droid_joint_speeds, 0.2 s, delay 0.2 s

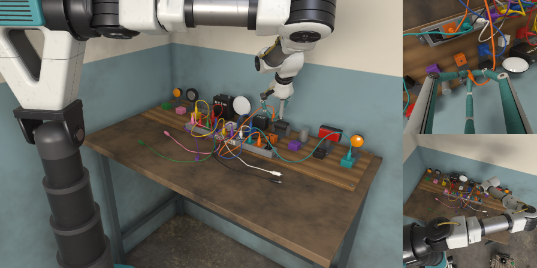R joints 72 98 -102 110 74 -34 7, 463 -601 120, 47 5 -88, 86 20 46, 7, tips 0 -10 197, 9 5 198, -8 4 198. Torso joints 458. Base. Camera -655 -488 608, 88 13 -46, 14 -99 -1

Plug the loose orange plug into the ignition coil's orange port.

[0.00, 0.00, 0.00, 0.00, 0.00, 0.00, 0.00, 0.85, 0.000, 0.000, 0.000, 0.000, 0.000, 0.000, 0.000, 0.000, 0.000, 0.000, 0.000, 0.000, 0.00]
